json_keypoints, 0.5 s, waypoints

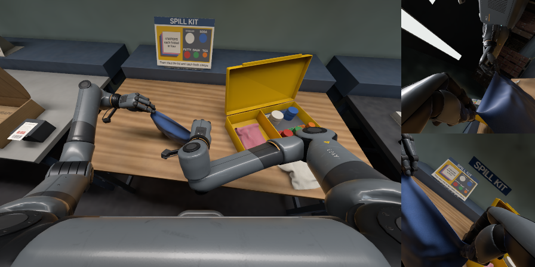R 428 6 212, 37 -6 -93, 92 -14 37, 0, tips 16 38 124, 24 49 124, 6 47 124, -14 43 56. L 564 226 213, 12 -79 -61, 26 61 -74, 0, tips 16 -41 125, 24 -52 125, 6 -48 125, -14 -43 56. Base. Head 0 55. Camera 122 0 660, 57 0 -82, 0 -100 0
{"right": {"points": [384.0, 12.9, 323.9, 418.7, 7.1, 208.8, 437.0, 4.3, 216.2], "thumb": [15.8, 37.7, 124.0], "index": [23.6, 48.7, 124.3], "middle": [5.6, 46.9, 124.3], "ring": [-13.5, 42.5, 56.0]}, "left": {"points": [549.3, 320.7, 286.0, 566.5, 232.5, 205.9, 561.2, 220.2, 220.8], "thumb": [15.6, -41.3, 124.7], "index": [23.9, -52.1, 125.3], "middle": [5.6, -47.9, 125.0], "ring": [-13.5, -42.6, 56.2]}, "base": [0.0, 0.0, 0.000], "head": [0.001, 0.961]}

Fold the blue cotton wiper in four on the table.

{"right": {"points": [354.3, 34.3, 286.8, 379.8, 30.1, 169.2, 399.1, 27.5, 175.2], "thumb": [19.1, 57.4, 117.1], "index": [22.7, 38.9, 120.3], "middle": [5.6, 39.0, 120.2], "ring": [-13.4, 42.4, 56.2]}, "left": {"points": [512.5, 342.7, 248.0, 528.3, 257.0, 164.9, 523.4, 244.3, 179.5], "thumb": [18.9, -62.6, 116.8], "index": [23.0, -42.3, 121.3], "middle": [5.6, -39.4, 120.4], "ring": [-13.4, -42.1, 56.5]}}
